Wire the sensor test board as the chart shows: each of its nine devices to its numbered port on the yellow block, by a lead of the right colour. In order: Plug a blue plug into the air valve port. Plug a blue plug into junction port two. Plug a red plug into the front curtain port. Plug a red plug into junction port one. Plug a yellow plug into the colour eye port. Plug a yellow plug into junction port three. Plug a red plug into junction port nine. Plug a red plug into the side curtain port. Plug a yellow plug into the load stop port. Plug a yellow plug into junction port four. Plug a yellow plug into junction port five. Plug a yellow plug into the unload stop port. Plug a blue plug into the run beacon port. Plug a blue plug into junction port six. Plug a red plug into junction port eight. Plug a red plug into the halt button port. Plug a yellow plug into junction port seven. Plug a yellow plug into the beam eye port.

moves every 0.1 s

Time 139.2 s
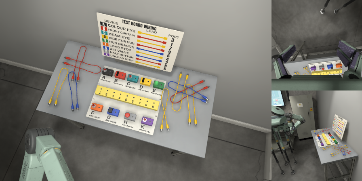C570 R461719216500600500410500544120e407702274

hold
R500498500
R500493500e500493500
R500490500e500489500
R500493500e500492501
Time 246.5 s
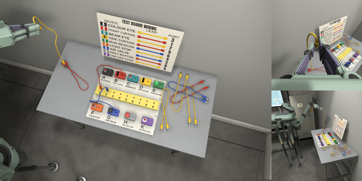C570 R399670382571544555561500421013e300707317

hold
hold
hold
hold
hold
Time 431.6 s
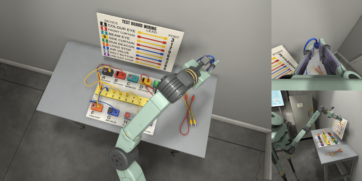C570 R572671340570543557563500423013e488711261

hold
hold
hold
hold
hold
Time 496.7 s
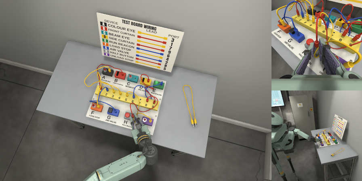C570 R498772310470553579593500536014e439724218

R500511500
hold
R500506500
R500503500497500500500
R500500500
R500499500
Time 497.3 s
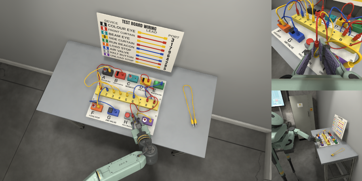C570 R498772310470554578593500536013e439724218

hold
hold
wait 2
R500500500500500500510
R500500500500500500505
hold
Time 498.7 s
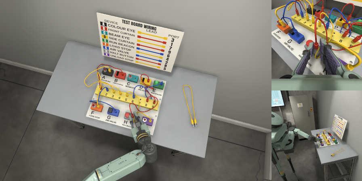C570 R497771312470555578593500536019e439724218

R499499502
hold
R499500500500500500490
hold
hold
hold
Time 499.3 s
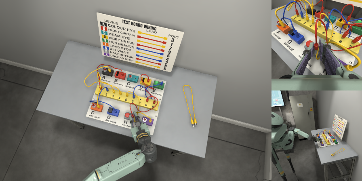C570 R497771312470555578593500536015e439724217

R499501500
R499501500500499501500
hold
hold
hold
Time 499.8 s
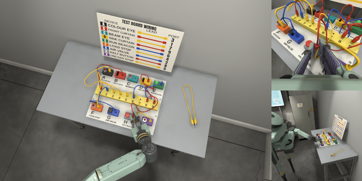C570 R498771312470555578593500536014e439724218

hold
R497503500501499497500
R497505500502499494500
R497508501502500495500
R498511501
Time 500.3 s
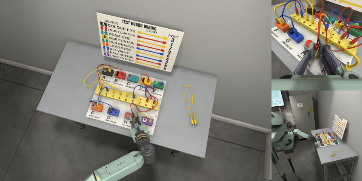C570 R497771311474554580593492536014e437727215

R498511501
hold
R499507502497499500500
R499504502
R499502502
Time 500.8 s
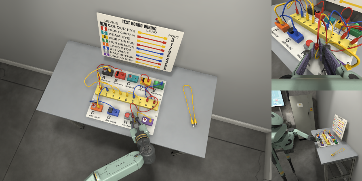C570 R497771311473554580593493536014e437727215

R499500501
hold
hold
hold
R499500501
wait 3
R499500501500500501510
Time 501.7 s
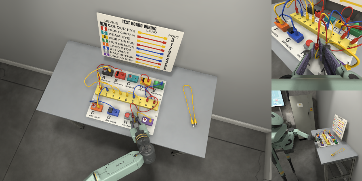C570 R497771311474555579593493536014e437727215

R499500501500500501504
hold
hold
hold
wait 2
R499499501
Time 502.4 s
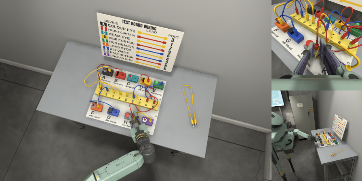C570 R497771312473555579593493536018e437727215

R499497501
Re500495498
hold
hold
R500500500500500500490
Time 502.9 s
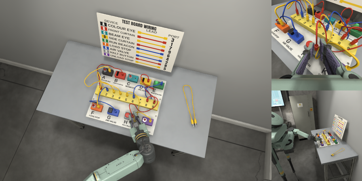C570 R497770312473555579593493536018e438725215

hold
hold
hold
hold
hold
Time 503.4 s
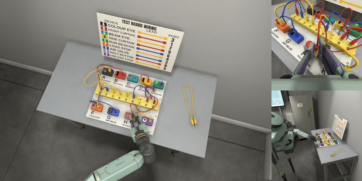C570 R497770312474555579593493536014e438725215

hold
hold
R498502500501499499500
R498504501502499498500
R498507501
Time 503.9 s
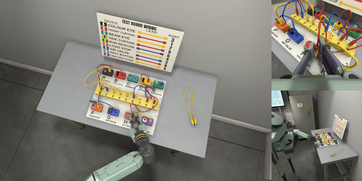C570 R497770312474553581593490536014e437727214

R499510501
R499511501
R499509501
R498505502
R498502502
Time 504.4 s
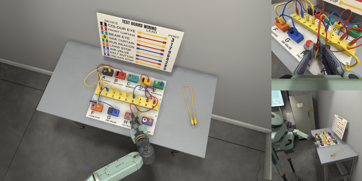C570 R497771311475554581593490536013e437728214

R498500502
R499498502
hold
R498498502
hold
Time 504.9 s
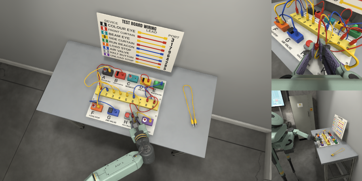C570 R497771311475555580593490536013e437727214

hold
R498499502500500501510
R498499502500500501507
R499500502
hold
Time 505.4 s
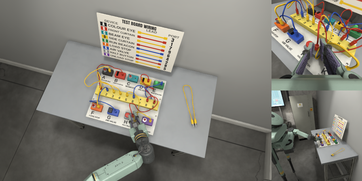C570 R497770312474555580593490536020e437727214

R500499499
R503493490
R507485481
R508474476e500483486
R508467476e502480485
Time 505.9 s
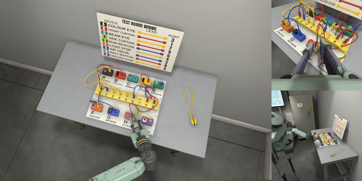C570 R499761303475554580593490536020e437723210

R506469482e502484488
R503476491e502489492
R501487497e501493496
R500496499
hold
hold
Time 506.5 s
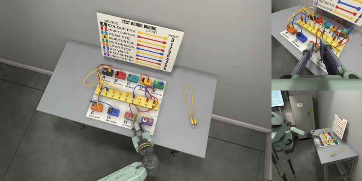C570 R501753299474555580593491536020e438717206

B500498500
B502490500
B504480500
B505473500
B504471500
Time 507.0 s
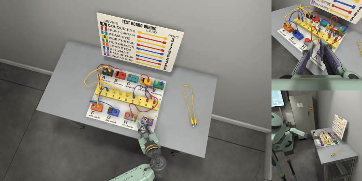C570 R510753297474554580593491536020e445717204

B504475501
B503484501
hold
hold
hold
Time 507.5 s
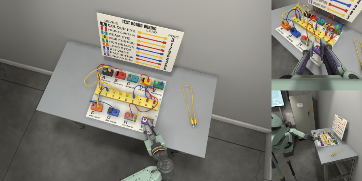C570 R515753295474554580593491536020e452717202

hold
hold
hold
R509496503496501499505
R521493507490502498500e510498529
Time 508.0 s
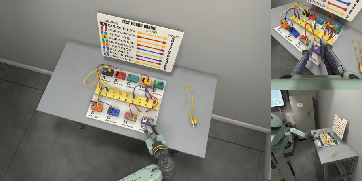C570 R518752296475558578593491536023e453716204

R534493511482504497500e517500548
R545496513473506495500e528493557
R551499514466509493500e537490560
R551502513463511491500e541497559
R548506512463512490500e543507557
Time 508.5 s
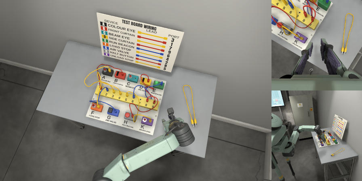C570 R543751303494594534597498524025e469714233

R546510512463512488500e546511553
R545515511463512486500e548518549
R544519511464512485500e552526547
R544525510465512484500e556524541
R543530509468511484500e558518532
